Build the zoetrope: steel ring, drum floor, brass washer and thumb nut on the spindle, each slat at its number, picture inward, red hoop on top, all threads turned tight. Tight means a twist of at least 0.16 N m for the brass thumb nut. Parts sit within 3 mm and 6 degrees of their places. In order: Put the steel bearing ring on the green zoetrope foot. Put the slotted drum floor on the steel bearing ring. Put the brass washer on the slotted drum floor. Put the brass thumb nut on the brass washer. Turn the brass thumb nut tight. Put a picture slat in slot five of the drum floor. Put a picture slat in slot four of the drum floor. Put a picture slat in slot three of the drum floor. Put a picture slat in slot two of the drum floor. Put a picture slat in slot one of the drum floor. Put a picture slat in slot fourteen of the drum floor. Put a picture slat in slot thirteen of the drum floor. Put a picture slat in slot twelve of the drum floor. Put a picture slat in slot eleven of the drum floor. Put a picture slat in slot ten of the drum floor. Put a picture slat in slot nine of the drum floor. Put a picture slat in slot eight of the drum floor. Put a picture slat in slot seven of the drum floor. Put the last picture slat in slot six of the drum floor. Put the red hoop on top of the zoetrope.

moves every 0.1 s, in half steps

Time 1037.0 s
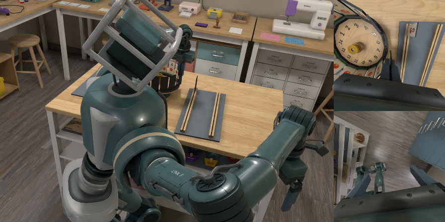C534 R578651389500600500529500404110e527600333 L529679598500600500590500457003e458639581

hold
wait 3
L493500505
L487502510501502504500
L483508511
L485512508503502504500
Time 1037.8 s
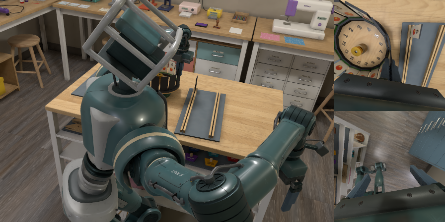C534 R578651389500600500529500404110e527600333 L527680600498600501590502457003e457639581

L490514503
L496514499500500502500
L500512498
L502508498
hold
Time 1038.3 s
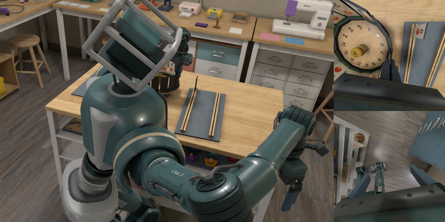C534 R578651389500600500529500404110e527600333 L526683600497600501590504456003e456640581

L500502500
hold
hold
L500504500
L500508498500502500500
L495506491500512500500
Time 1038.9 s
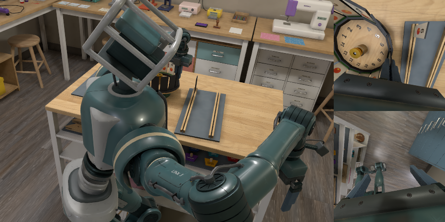C534 R578651389500600500529500404110e527600333 L526684600497600501590504456003e456640581

L489502479500526500500
L481500470502540502500
L476500465503548504500
L477500471503544504500
L481500479502534502500
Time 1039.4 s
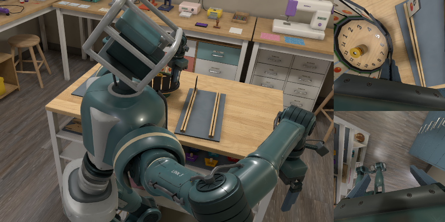C534 R578651389500600500529500404110e527600333 L521684592496600504569506428003e449639580

L488500490500518502500
L497500496
hold
hold
L500500500500500500511
